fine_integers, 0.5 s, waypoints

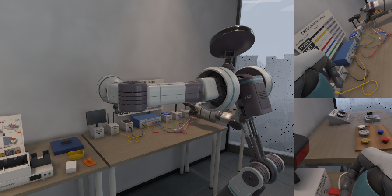R 837 -514 849, 62 -4 -79, -15 -99 -7, 0, tips 24 47 133, 28 66 136, 9 56 79. L 595 492 1086, 14 -10 -98, -60 78 -17, 9, tips 24 -38 133, 26 -80 135, 9 -54 93. Base. Camera -558 1058 1425, 81 -56 -18, -57 -82 0
83734,-51416,84921,-29446,2552,-10240,0,2410,4650,13311,2757,6606,13583,902,5626,7871,59517,49248,108613,-9854,28655,-2198,902,2426,-3757,13326,2623,-7962,13518,879,-5436,9283,0,0,0

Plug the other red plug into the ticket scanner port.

84210,-51497,84729,-29440,2544,-10255,0,2525,5572,12823,2933,5692,13024,904,5638,7875,59508,49247,108623,-9853,28654,-2200,907,2439,-3702,13346,2567,-7999,13504,880,-5437,9293,-1,-3,2
